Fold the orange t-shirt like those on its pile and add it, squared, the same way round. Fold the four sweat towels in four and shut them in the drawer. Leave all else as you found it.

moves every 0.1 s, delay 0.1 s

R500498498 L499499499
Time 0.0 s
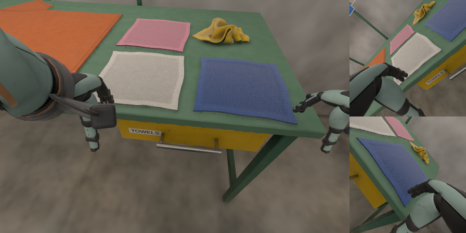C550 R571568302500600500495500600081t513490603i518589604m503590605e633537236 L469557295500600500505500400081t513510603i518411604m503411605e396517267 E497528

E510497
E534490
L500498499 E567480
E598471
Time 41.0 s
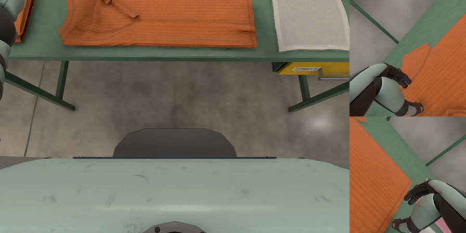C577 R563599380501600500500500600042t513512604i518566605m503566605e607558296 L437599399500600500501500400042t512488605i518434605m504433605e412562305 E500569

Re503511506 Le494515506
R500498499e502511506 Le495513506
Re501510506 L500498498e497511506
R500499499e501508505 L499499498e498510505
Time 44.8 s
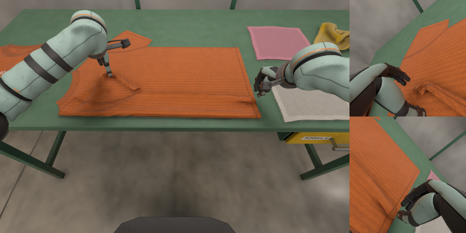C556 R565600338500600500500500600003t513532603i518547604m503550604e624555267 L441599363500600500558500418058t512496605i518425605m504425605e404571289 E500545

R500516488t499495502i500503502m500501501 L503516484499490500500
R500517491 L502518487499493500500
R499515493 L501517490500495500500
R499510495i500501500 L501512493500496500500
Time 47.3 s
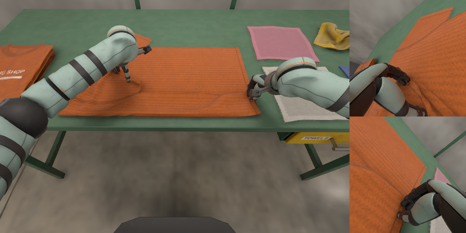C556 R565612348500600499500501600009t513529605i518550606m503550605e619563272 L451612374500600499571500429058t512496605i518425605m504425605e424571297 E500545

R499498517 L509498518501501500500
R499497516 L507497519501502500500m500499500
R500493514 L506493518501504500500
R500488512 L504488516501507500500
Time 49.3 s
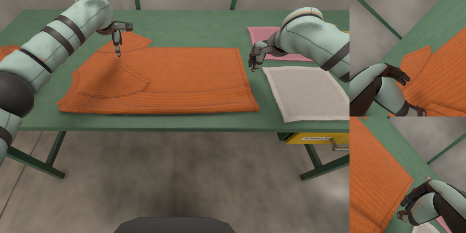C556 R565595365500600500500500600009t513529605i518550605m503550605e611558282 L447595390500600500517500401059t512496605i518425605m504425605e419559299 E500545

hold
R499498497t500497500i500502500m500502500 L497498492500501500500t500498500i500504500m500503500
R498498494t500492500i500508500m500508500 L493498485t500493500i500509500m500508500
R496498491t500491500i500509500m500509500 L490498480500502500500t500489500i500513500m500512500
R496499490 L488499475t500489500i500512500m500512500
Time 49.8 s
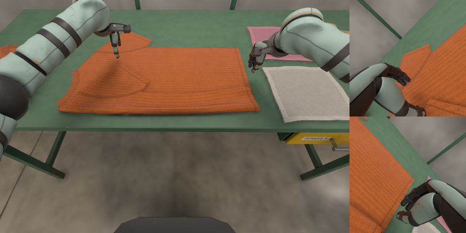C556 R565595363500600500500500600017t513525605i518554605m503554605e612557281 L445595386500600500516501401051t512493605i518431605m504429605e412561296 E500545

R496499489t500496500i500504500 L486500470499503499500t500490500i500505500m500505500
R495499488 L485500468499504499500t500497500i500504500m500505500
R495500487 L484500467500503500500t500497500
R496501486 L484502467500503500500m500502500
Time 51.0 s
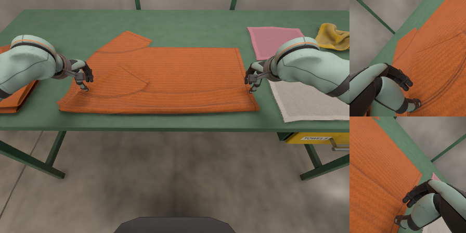C556 R561603347500600500500500600028t512519605i518560605m503559605e618561274 L426604348500600500500500400028t513481605i518441605m504441605e378563265 E500545

R500520495 L498519494
R500516497 L500515497
R500508498 L500508498
R500501498
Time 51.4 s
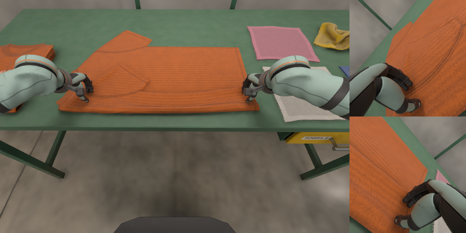C556 R561612346500600500500500600028t512519605i518560605m503559605e618564273 L425612345501600500500500400028t513481605i518440605m504441605e378567263 E500545

hold
hold
R500498497 L499498497
R500498494 L499498494
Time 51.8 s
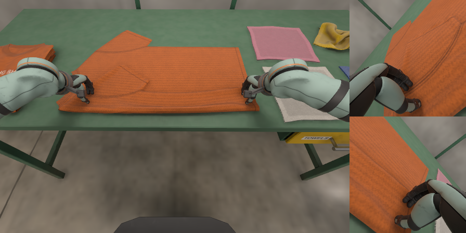C556 R561612345500600500500500600028t512519605i518560605m503559605e618564273 L425612345500600500500500400028t513481605i518440605m504441605e377566263 E500545

R500499491 L499499492
R500499490 L498499491
R501498490 L498498490
R500498490 L498498490
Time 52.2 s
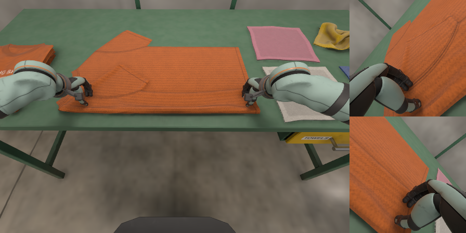C556 R561612342500600500500500600028t513519605i518560605m503559605e620564271 L424612342500600500500500400028t513481605i518440605m504441605e376565260 E500545

R500499492e502496498 L499499492
R500499493 L499499494
L499499496
R500499498
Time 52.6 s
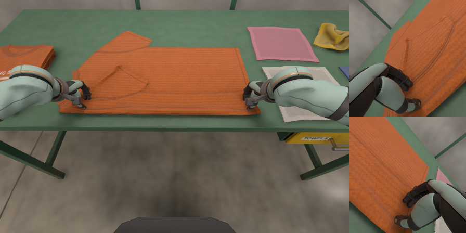C556 R561612339500600500500500600028t513519605i518560605m503559605e621563270 L423613339500600500500500400028t513481605i518440605m504441605e375565259 E500545

hold
hold
R500490499 L500489500
R500480500 L501480502
R501475504 L504475509
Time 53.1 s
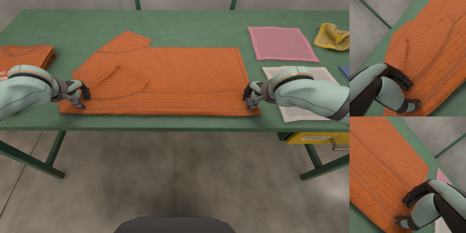C556 R561610339500600500500500600028t512519605i518560605m503559605e621560270 L423610339500600500500500400028t513481605i518440605m504441605e374563259 E500545

R501475508 L507475518
R502479512 L510479529
R503485515 L512485537
R503491516 L513490540
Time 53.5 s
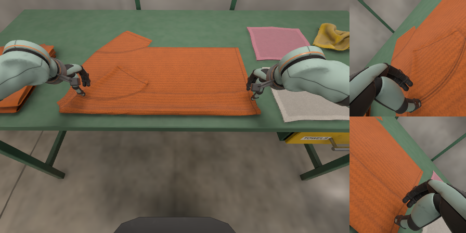C556 R562600344500600500500500600028t512519605i518560605m503559605e620557273 L427601350501600499500499400028t513481605i518440605m504441605e381562271 E500545

R503495516 L513494541
R503497516 L512497541
R504498516 L512498541
R504499517 L513500541
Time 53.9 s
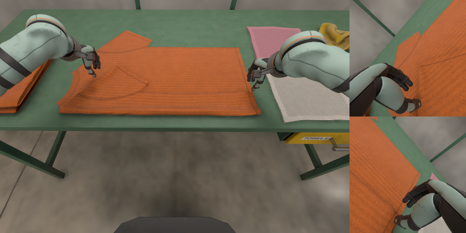C556 R563599351500600499500501600028t512519605i518560605m503559605e617557276 L432599368501600499500499400028t513481605i518440605m504441605e394564284 E500545

R504501517 L513501541
R504502516 L511502538
R503502514 L510503534
R503502511 L508503527
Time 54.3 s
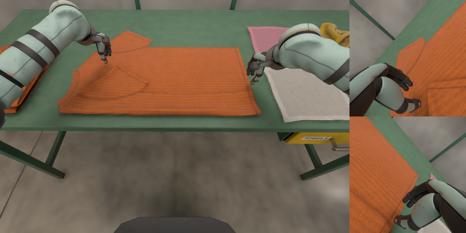C556 R565600359500600499500501600028t513519605i518560605m503559605e614559279 L437600386501600498500498400028t513481605i518440605m504441605e412562295 E500545

R502502508 L505502519502500501500
R501500504 L502501509
hold
hold
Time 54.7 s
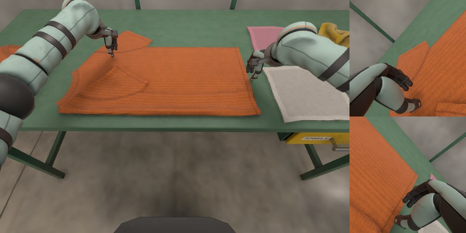C556 R565601362500600499500501600028t512519605i518560605m503559605e612560280 L439601394500600500500500400028t513481605i518440605m504441605e419560299 E500545

hold
hold
hold
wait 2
L500498497
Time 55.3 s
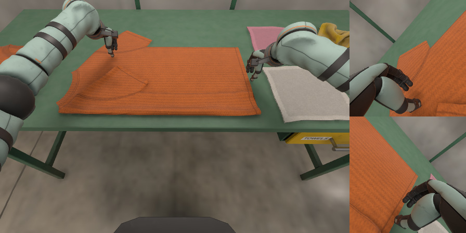C556 R565601362500600500500500600028t512519605i518560605m503559605e613560280 L439601394500600500500500400028t513481605i518440605m504441605e419560299 E500545

hold
hold
hold
B503500500
B511499500
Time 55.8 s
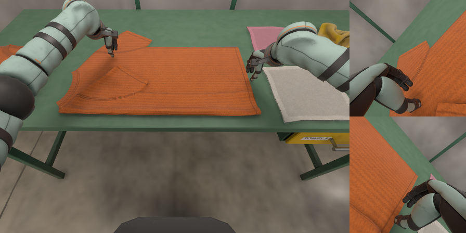C556 R565601362500600500500500600028t512519605i518560605m503559605e613560281 L439601394500600500500500400028t513481605i518440605m504441605e419561299 E500545

B522498499
B533497499
B543496499
B549495499
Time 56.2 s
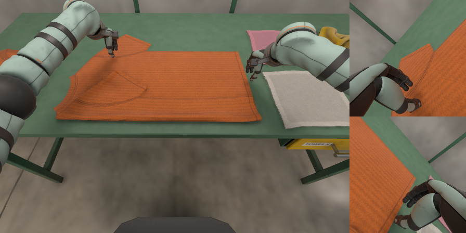C556 R565601364500600500500500600028t512519605i518560605m503559605e612561285 L439601395500600500500500400028t513481605i518440605m504441605e420561303 E500545

B552495498
B553495498
B550495499
B545496499
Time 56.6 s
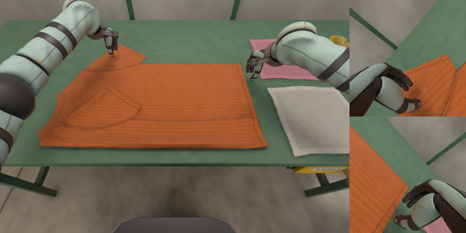C556 R565601362500600500500500600028t512519605i518560605m503559605e613560283 L439602394500600500500500400028t513481605i518440605m504441605e419560301 E500545

B538497499
L499497496 B528497499
B517498500
hold
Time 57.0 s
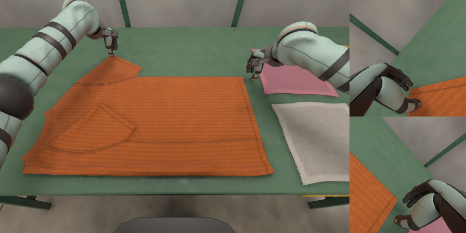C557 R565602361500600499500501600028t512519605i518560605m503559605e613559279 L439602393500600500500500400028t513481605i518440605m504441605e418560297 E500545

hold
hold
hold
hold
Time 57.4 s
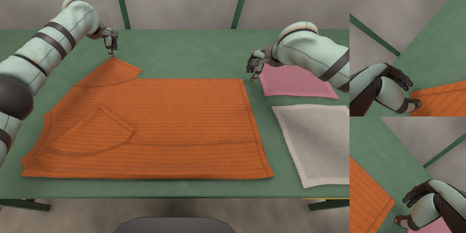C556 R565601362500600500500500600028t513519605i518560605m503559605e613560281 L439601394500600500500500400028t513481605i518440605m504441605e419561299 E500545

hold
hold
hold
hold
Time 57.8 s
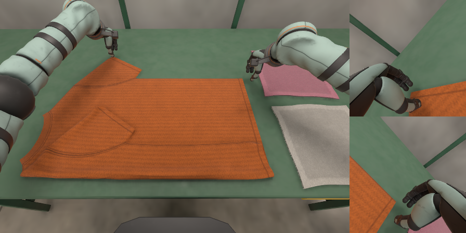C556 R565601362500600500500500600028t512519605i518560605m503559605e613560280 L439602394500600500500500400028t513481605i518440605m504441605e419561298 E500545

hold
R497500501 L498500500
R494502503 L496501501
R492503505 L493503503
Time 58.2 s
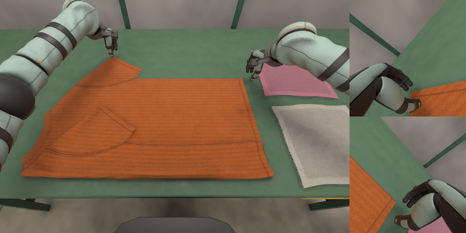C556 R564602363500600500500500600028t513519605i518560605m503559605e611561281 L439602394500600500500500400028t513481605i518440605m504441605e420560299 E500545

R491505506 L492505504
R491507506 L492506503500499500500
R492508506501499500500 L492508502
R493510504 L494509501
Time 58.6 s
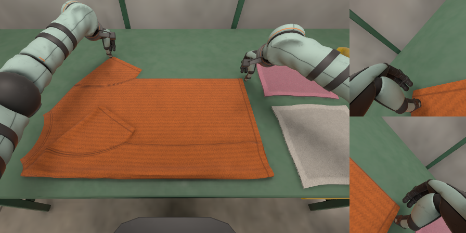C556 R561605366500600500500500600028t513519605i518560605m503559605e608563284 L435605397500600500500500400028t513481605i518440605m504441605e424560300 E500545

R496511502 L496510500
R498512500 L499512498
R499512499 L499512497500499500500
R499510499 L500509496
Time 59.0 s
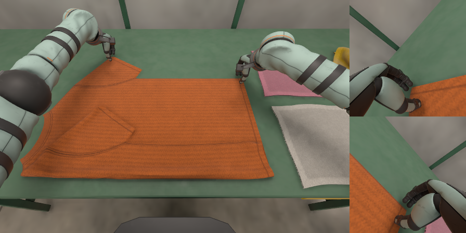C556 R559611367500600500499500600028t512519605i518560605m503559605e606566284 L434611398500600500501500400028t513481605i518440605m504441605e430560301 E500545

R500507499 L500506496
L500503495
hold
R500500499t500499500
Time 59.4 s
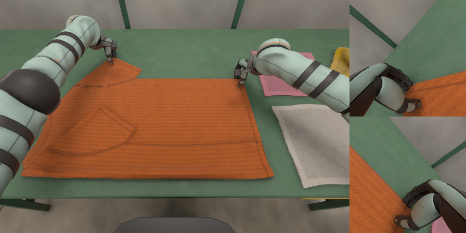C556 R559614368499600500499500600027t513520604i518560605m503559605e606568285 L434614398500600500501500400027t512481605i518441605m504441605e431560302 E500545

Lt500501500
Rt500503500i500497500m500497500 Lt500497500i500502501m500503500
R500500498t500505500i500494500m500495500 Lt500494500i500504500m500505500
Rm500495500 L500500495
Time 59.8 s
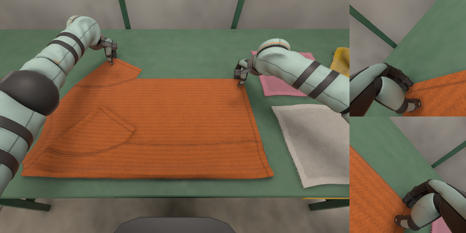C556 R559614367500600500499500600024t513521604i518557606m503557605e606568285 L434614398500600500501500400024t512479605i518442606m504443605e431560302 E500545

R500500497t500504500i500494500m500495500 L499500494t500495500i500506500m500505500
Rt500504500i500494500m500495500 L499500494t500495500m500505500
R499500497i500494500m500495500 L500500494t500495500i500504500m500505500
R499500497t500504500i500494500m500495500 L500500494500500500500t500495500i500506500m500505500
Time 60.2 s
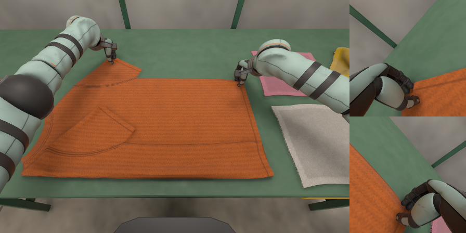C556 R559614367500600500499500600013t512525604i518551606m503552605e606568284 L434614397500600500501500400013t513473605i517447605m504449605e426563300 E500545

R500500497t500504500i500494500m500495500 L500500495t500494500i500506500m500505500
R500500497t500504500i500493500m500494500 L499500495t500494500i500505500m500505500
R500500497t500504500i500493499m500494500 L499500495t500494500i500506500m500505500
R500500497t500504500i500493498m500494499 L499500495t500493500i500506500m500505500
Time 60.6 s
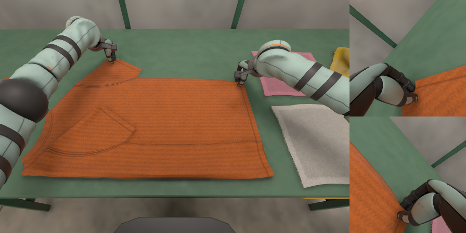C556 R559614366500600500499500600003t512529604i518544606m503546606e607568284 L434614396500600500501500400002t512468605i518453606m504454606e423564299 E500545

Rt500505500i500494498m500494499 L500500496t500493499i500506499m500506499
R500500498t500506500m500494499 Lt500492499i500508498m500506499
Rt500501499m500493499 Li500504499m500503499
Rt501514496i498492497m501494497 Lt502483494i499510496m500506497
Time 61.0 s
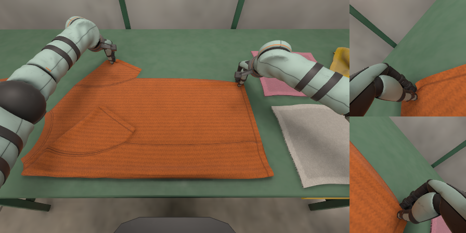C556 R559613365500600500499500600001t513529606i519542606m503543607e607568284 L434614395500600500501500400000t512466606i518458605m504457607e423564299 E500545

Rt503525490i497484493m501491495 Lt503471488i498516492m500510494
Rt504534484i497479489m501489493 Lt505464482i497520489m501514493
Rm501488493
Lt506467483m503513494
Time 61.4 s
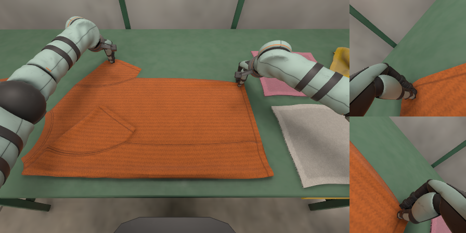C556 R559613365500600500499500600000t513530605i518541605m505543607e607568284 L434614395500600500501500400000t511459604i518462604m502458606e423564299 E500545

hold
Lm502512493
hold
R500498498 L500495496
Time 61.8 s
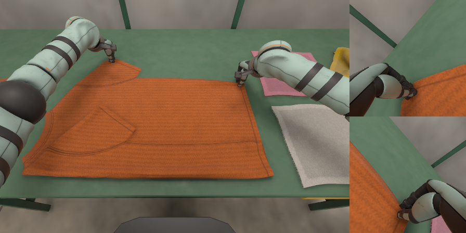C556 R559613365500600500499500600000t513530605i518541605m504543607e607568284 L434614395500600500501500400000t511459604i518462604m504458606e423564299 E500545

R500495497 L500490494
R500492496 L499484491501500500500
R500489495501500500500 L500480488
R499489494503500500500 L500479486502500500500
